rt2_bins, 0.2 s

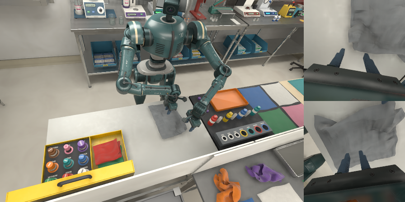R 382 -29 83, 0 0 -100, 100 -1 0, 28. L 514 85 57, -1 1 -100, -100 2 1, 58. Base. Camera 931 -417 961, -57 27 -77, 27 95 13

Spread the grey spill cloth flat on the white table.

0 106 148 126 128 127 129 198 127 128 122 128 128 128 129 128 128 128
